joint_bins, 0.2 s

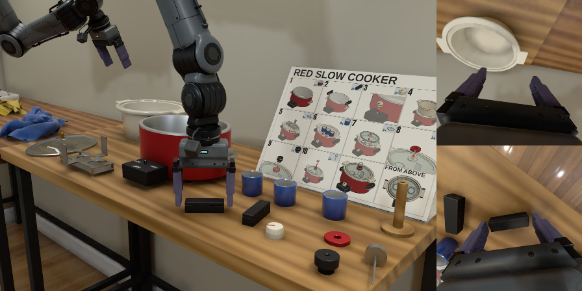R joints -3 87 -73 76 -14 11 45, 110 -685 26, 0 0 -100, -67 74 0, 94. L joints 25 14 -70 119 17 -106 54, 373 -24 250, 42 0 -91, 0 100 0, 94. Torso joints 698. Base. Camera -486 -1274 369, 71 65 -26, 68 -74 0

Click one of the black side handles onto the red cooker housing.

128 123 128 123 127 128 126 255 128 128 128 128 128 128 128 255 128 128 128 128
